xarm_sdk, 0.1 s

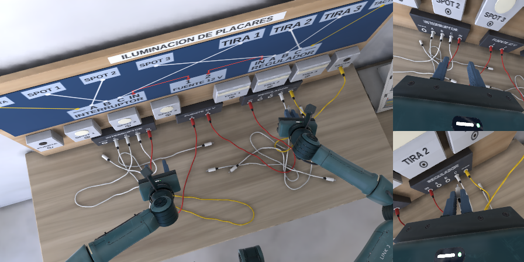R 610 -345 147, 68 -21 -70, -29 -96 0, 11. L 549 127 184, 71 1 -70, 1 -100 0, 44. Base. Camera 334 63 1269, 26 -8 -96, -27 -96 0
right.set_servo_cartesian([610.1, -345.0, 146.6, -179.9, -45.4, -16.8])
right.set_gripper_position(83)
left.set_servo_cartesian([549.3, 127.4, 184.0, -179.9, -45.2, 0.4])
left.set_gripper_position(343)
base.move(0.0, 0.0, 0.0)

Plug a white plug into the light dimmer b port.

right.set_servo_cartesian([632.9, -334.9, 131.2, -180.1, -45.3, -9.3])
right.set_gripper_position(0)
left.set_servo_cartesian([549.5, 127.6, 183.8, -179.9, -45.2, 0.5])
